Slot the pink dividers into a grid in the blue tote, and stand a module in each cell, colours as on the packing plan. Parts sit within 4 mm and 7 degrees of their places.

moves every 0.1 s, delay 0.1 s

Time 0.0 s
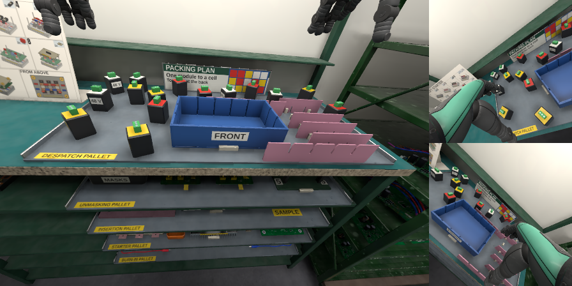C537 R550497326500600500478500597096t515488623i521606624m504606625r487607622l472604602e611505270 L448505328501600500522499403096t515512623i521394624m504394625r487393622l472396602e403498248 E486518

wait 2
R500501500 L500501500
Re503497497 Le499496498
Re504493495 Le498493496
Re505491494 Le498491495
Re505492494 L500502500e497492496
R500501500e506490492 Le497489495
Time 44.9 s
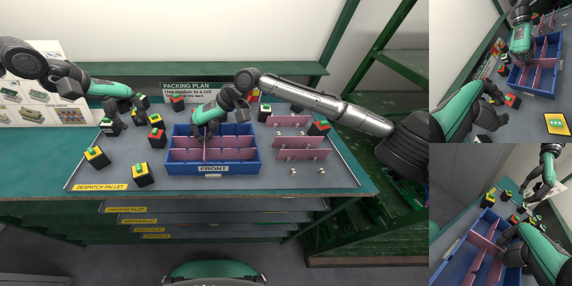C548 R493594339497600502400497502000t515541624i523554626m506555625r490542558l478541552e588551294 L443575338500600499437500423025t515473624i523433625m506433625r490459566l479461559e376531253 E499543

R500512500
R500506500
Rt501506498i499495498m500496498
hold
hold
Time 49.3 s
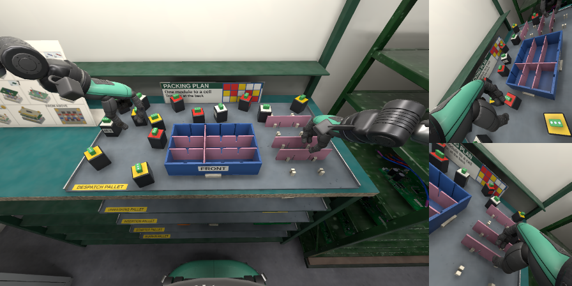C548 R573593333500600507498493600021t514529625i523565625m506565625r490540566l478539560e629534240 L443575338500600499437500423025t515473624i523433625m506433625r490459566l479461559e376531253 E499543

R499515500t501506500i500495500m500495500
R500511500i500495500
R500506500t500505500i500494500m500495500
R500502500t500505500i500494500m500495500
Rt500505500i500494500m500495500
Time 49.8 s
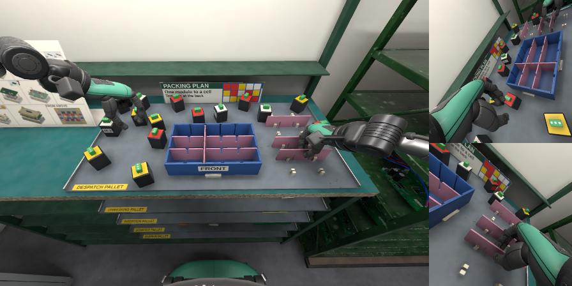C548 R573600333499600507498493600010t515535625i523560626m506560625r490540566l478539560e629536241 L443575338500600499437500423025t515473624i523433625m506433625r490459566l479461559e376531253 E499543

Rt500505500i500494500m500495500
Rt500505500i500495500m500495500
Rt500501499i500499499m500495500
Rt500506498i499497498m500499499l501500499
R500499500t501511496i499495498m499498498r500500498l501501498
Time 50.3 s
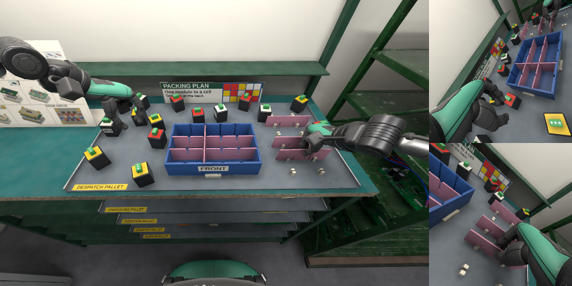C548 R573600333499600507498493600000t515538625i524553626m507554626r490540566l478539560e629536241 L443575338500600499437500423025t515473624i523433625m506433625r490459566l479461559e376531253 E499543

R500495500t501515495i499494498m499497497r500500497l501500497
R500490500l501500497
R500485500i498493498m500495498r500500497l501500497
R500483500t501512496i498493497r500500497
R500488500l500500498
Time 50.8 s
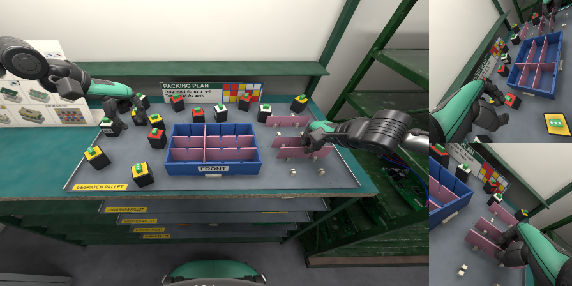C548 R573596333499600507498493600000t515540624i524553626m506554625r490540563l479539556e629535241 L443575338500600499437500423025t515473624i523433625m506433625r490459566l479461559e376531253 E499543

Rr500500497l500500498
hold
Rr500501497l500501498
R500498500
R500489500t501511496i499495498r500501498l500501498
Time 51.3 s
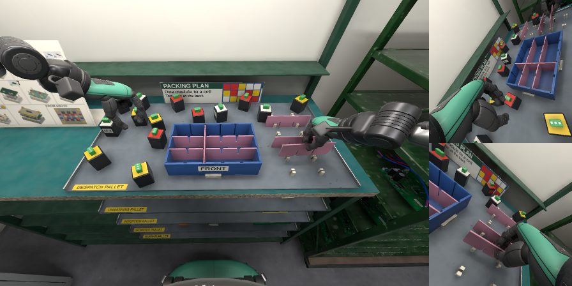C548 R573593333500600507498493600000t515540625i524553625m506554625r490540559l479540553e629535240 L443575338500600499437500423025t515473624i523433625m506433625r490459566l479461559e376531253 E499543

R499478500t501510497m500496498r500501498
R498466500500499500500t501509497l500501499
R495459500499496499500r499502499
R484462502500487499500t501508497i499496499m499497498
R472471503500477499500r500501500
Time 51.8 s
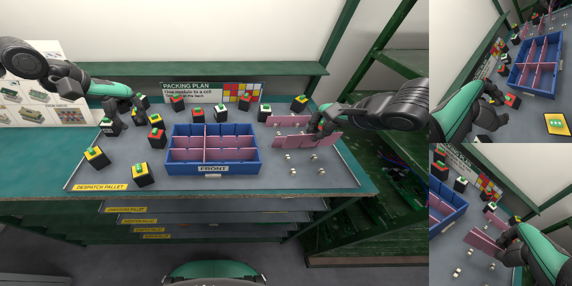C548 R572580333500600507496493600000t515540625i524553625m507554625r490541556l478541551e629533240 L443575338500600499437500423025t515473624i523433625m506433625r490459566l479461559e376531253 E499543

R465484505501471499500r500500501
R463494505501470500500t501508498l500500501e497502520
R463498505501469500500
R463499504501469499500
R462501503501469500500
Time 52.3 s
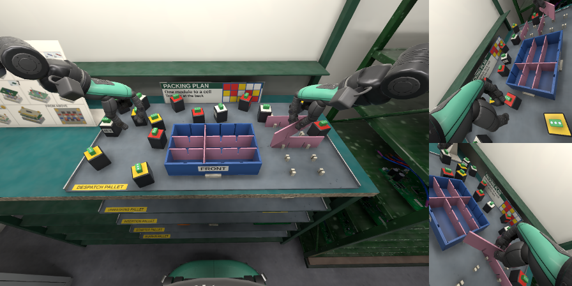C548 R554572335498600508449492586000t515540625i524553626m506554625r490542557l478541552e627534250 L443575338500600499437500423025t515473624i523433625m506433625r490459566l479461559e376531253 E499543

R462500504502469500500
R463499505502469500500
R463500504502469500500
R463500504502469501500
R463501504502470501500
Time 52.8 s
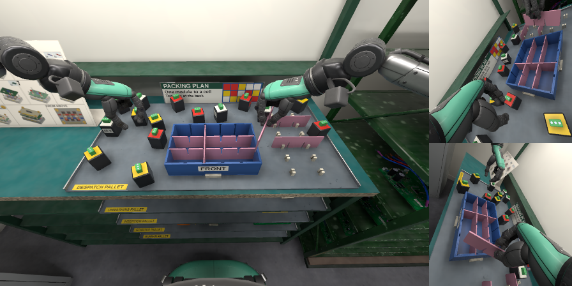C548 R535572337495599509411491545000t515540625i524553626m506555625r490542557l478541552e620539267 L443575338500600499437500423025t515473624i523433625m506433625r490459566l479461559e376531253 E499543

R468508504501474501500e477509529
R475516503501479501500e480509522
R486518501501487500500e488508512
R495517500501495500500e495506504
R499510500
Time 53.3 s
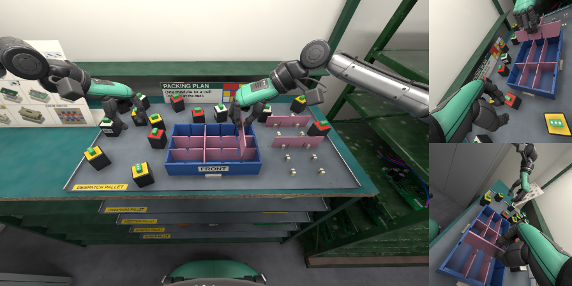C548 R520577339490599508401490504000t515540625i524553626m506555625r490542557l478541552e609544280 L443575338500600499437500423025t515473624i523433625m506433625r490459566l479461559e377531253 E499543

hold
hold
hold
hold
R500501500499500498500
R500503500499500497500
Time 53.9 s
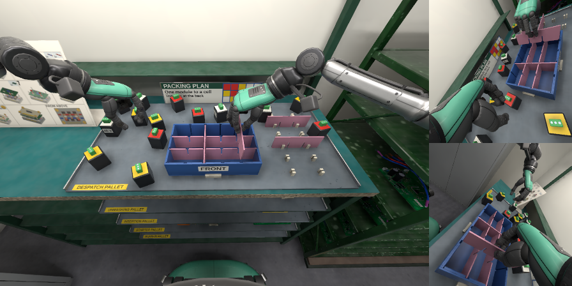C548 R519580339490599508401490504000t515540625i524553626m506555625r490542557l478541552e609545280 L443575338500600499437500423025t515473624i523433625m506433625r490459566l479461559e376531253 E499543

R499505500
R500507499500500499500
R500508499
R500507499501500500500
R500505499500500500500t502508497i498495498m500497499r500500501
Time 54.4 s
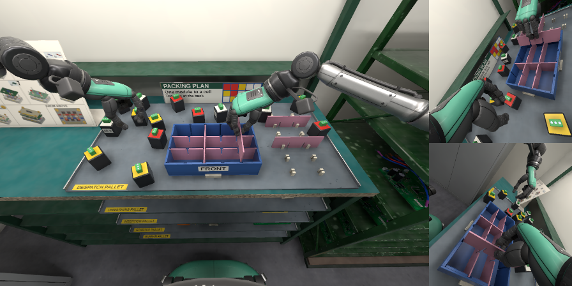C548 R519583339493600507400493504000t515540625i524553626m506555625r490542557l478541552e608545281 L443575338500600499437500423025t515473624i523433625m506433625r490459566l479461559e376531253 E499543

R500503499499500500500
R500503500497500500500
R500505501496500500500
R500507502495500500500
R500507502496500500500
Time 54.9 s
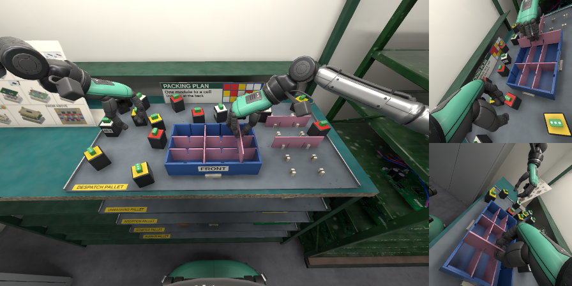C548 R519586339493600504400493504000t515540624i524553626m506555625r490542558l478541552e607546281 L443575338500600499437500423025t515473624i523433625m506433625r490459566l479461559e376531253 E499543

R500504501
hold
R500500499
hold
R500501500
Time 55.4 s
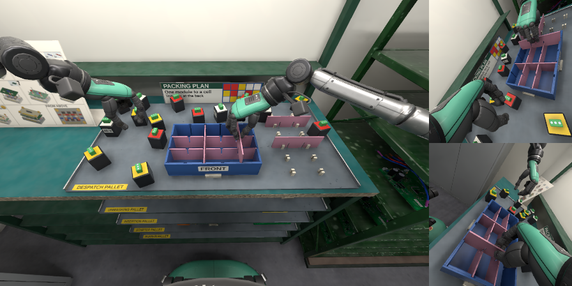C548 R519588339493600500400493505000t515540624i524553626m506555625r490542558l478541552e606547282 L443575338500600499437500423025t515473624i523433625m506433625r490459566l479461559e376531253 E499543

R500508500
R500516500
R500520501
R500520501
R500517500
